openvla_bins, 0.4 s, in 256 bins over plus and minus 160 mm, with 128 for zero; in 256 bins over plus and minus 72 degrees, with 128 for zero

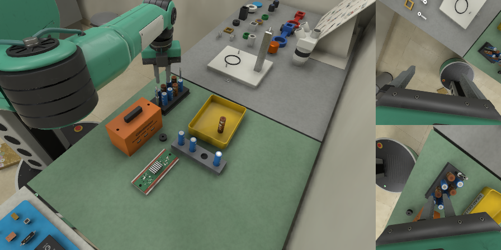R -81 -151 742, -3 63 78, 99 -9 11, 22. L -37 -543 794, -3 63 78, -19 76 -62, 110. Camera 582, 3 -63 -78

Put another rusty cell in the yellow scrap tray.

128 132 133 128 128 128 50 128 128 128 128 128 128 255
